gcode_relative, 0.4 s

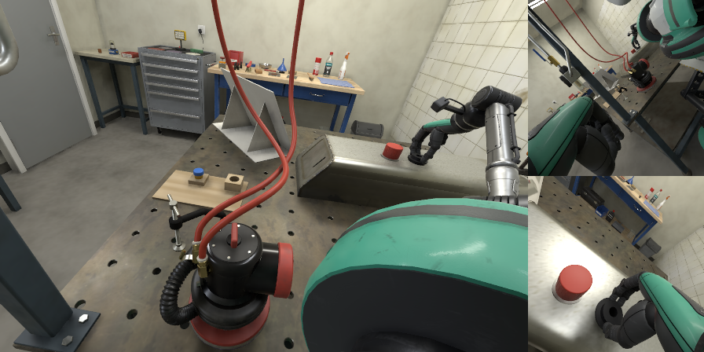R 133 -874 169, 2 0 -100, 60 -80 1, 33, tips 15 22 124, 24 70 125, 6 71 125, -10 43 56, -22 42 51. L 346 315 218, 5 -42 -91, -9 90 -42, 0, tips 21 -44 80, 17 -47 124, 6 -44 74, -10 -40 66, -22 -38 60. Base. Head -50 28. Camera 125 -70 443, 49 -68 -55, -76 -64 11

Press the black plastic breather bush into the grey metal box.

T1 G91 G1 X-0.5 Y-0.4 Z-11.9 A0.0 B0.0 C0.0 S18.3
